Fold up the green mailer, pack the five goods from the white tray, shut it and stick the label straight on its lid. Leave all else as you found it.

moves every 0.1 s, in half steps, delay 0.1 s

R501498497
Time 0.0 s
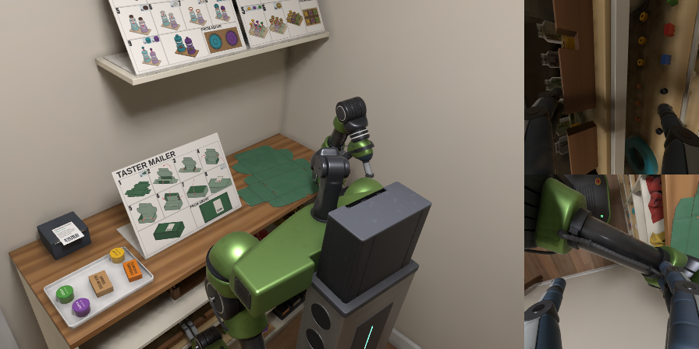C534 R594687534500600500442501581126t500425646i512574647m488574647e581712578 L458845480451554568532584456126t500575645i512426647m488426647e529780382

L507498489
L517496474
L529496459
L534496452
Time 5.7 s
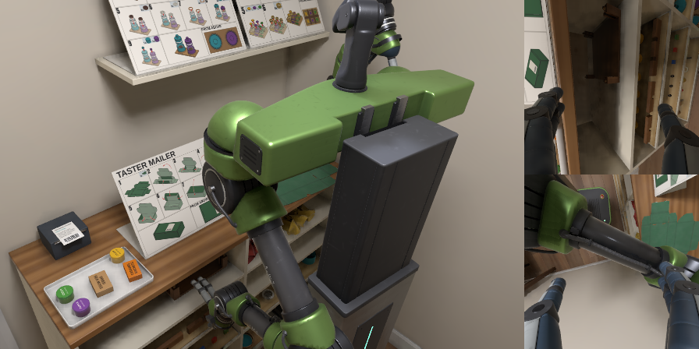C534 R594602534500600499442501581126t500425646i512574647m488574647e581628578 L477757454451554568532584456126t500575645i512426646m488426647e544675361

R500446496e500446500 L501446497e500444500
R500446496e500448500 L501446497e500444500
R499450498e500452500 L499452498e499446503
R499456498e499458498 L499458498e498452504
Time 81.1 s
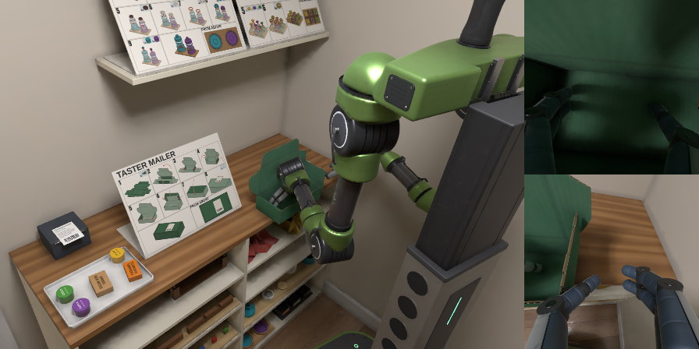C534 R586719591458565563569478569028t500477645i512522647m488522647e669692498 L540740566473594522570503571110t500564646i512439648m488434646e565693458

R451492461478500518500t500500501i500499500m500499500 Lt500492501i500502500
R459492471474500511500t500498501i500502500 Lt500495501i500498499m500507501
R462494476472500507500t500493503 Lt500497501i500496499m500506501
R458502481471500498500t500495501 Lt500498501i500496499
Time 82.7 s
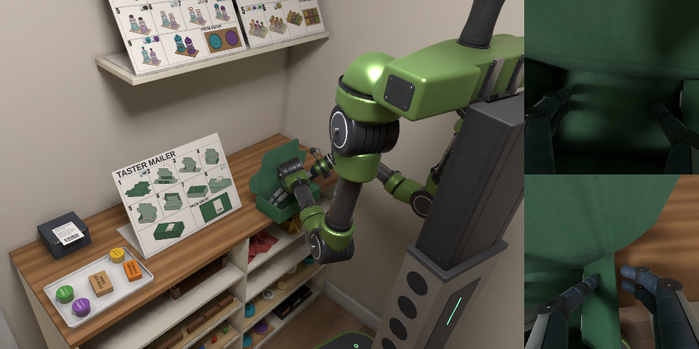C534 R562731592455578544571501571029t500474647i512521646m488520647e656693516 L540740566473594523570503571112t500565645i512438647m488435645e565693458

R484544524517500513500t500504499
R489532521t500505499
R494520513508502505500 Li500499499
Rt500505499
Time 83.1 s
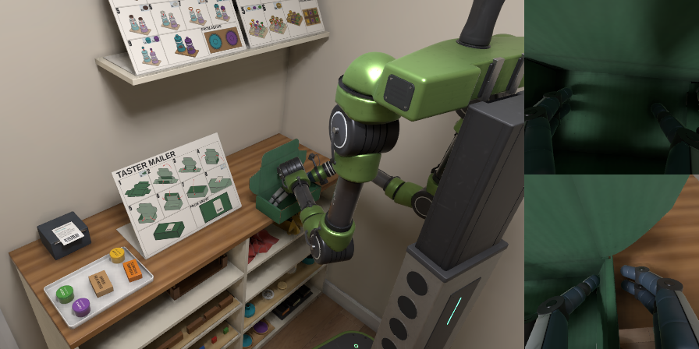C534 R560736595450570550571500571028t500476646i512521646m488520647e656693515 L540740566473594522570503571112t500565645i512437647m488435645e565693458

Rt500503499i500498500m500497500
Rt500502499i500496500m500494499
R500504504500500500500m500494500
Rt500501500i500496501m500495500
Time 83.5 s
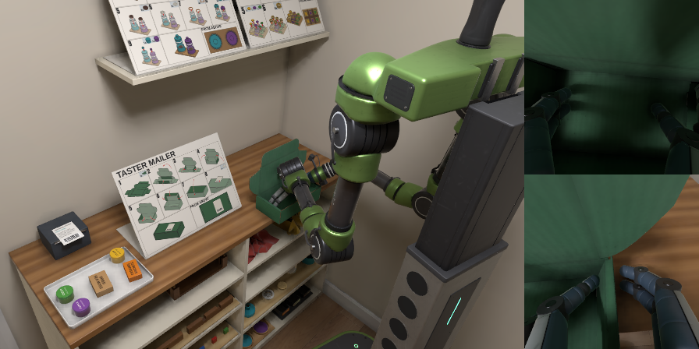C534 R559737595449569551571500571026t500475646i512519646m488517647e657693515 L540740566473594523570503571112t500565645i512437646m488435645e565693458

Rt500501500i500496500m500495500
Ri500496500m500495500
Rt500501500i500495500m500495500
Ri500495500m500495500
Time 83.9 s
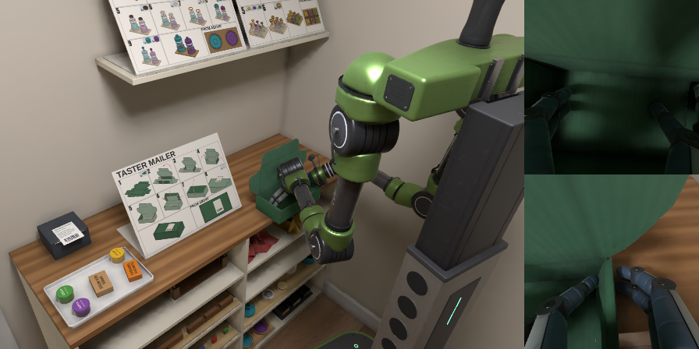C534 R559737595449570551571500571022t500474646i512515647m488512647e656693515 L540740566473594523570503571112t500565645i512437646m488435645e565693458

Ri500495500m500495500
Ri500495500m500499500
Ri500495500m500500499
Rt500504499i500498499m500496498
Rt500515495i500491496m500488495
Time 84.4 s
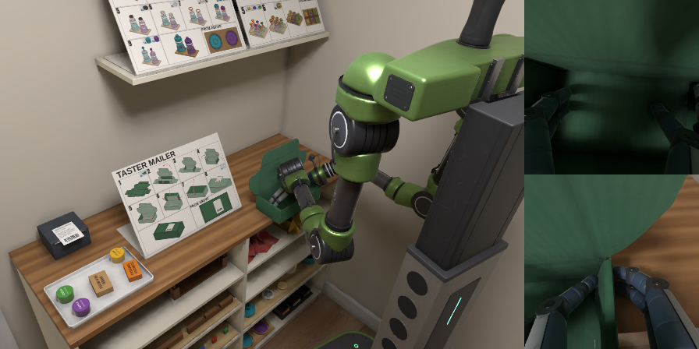C534 R560737595449570551571500571019t500473646i512510647m488510647e657693515 L540740566473594523570503571112t500565645i512437646m488434645e565693458

Rt500525490i500484491m500480491
Rt500529487i500480489m500478489
hold
hold
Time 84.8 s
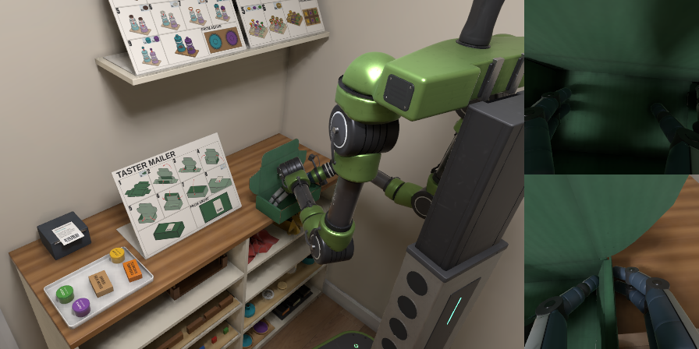C534 R560737596449570551571500570011t500479644i512507645m488507646e656693515 L540740566474594523570503571112t500565645i512437646m488434645e565693458

Rt500523490m500479489
Rt500516493i500482491m500479489
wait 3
R498496492507498512500t500515494i500486493m500483492
R497496490514498524500t500510497i500489495m500487494
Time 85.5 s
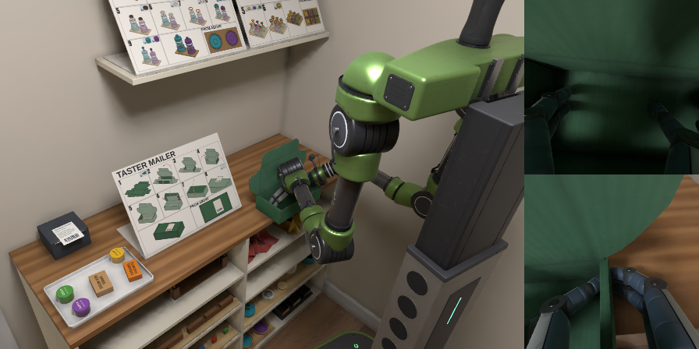C534 R560737596450570551571500570003t500484642i512505645m488505645e656693515 L540740566474594523570503571112t500564645i512437646m488434645e565693458

R497500490522498533500t500507498i500491495m500489495
R494506494526500531500t500504499i500491495m500490496
R495512496520500523500t500503499i500491495m500491496
R493516497513500513500t500501500i500492496m500491497
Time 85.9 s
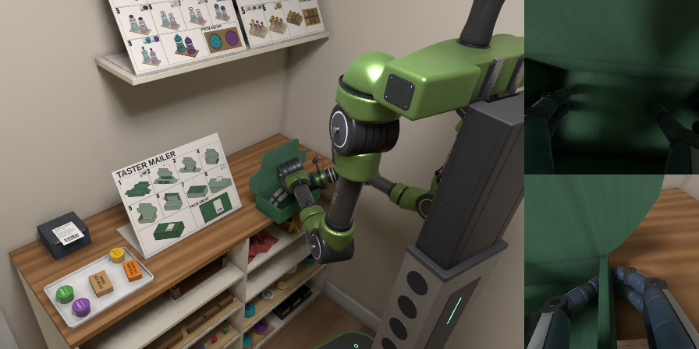C534 R560737596440555558571502571005t500484643i512506645m488506646e660693510 L540740566474594523570502571112t500564646i512437646m488434645e565693458

Rt500501500m500492497
Rt500503499i500496498
Rm500493497
Rt500503499
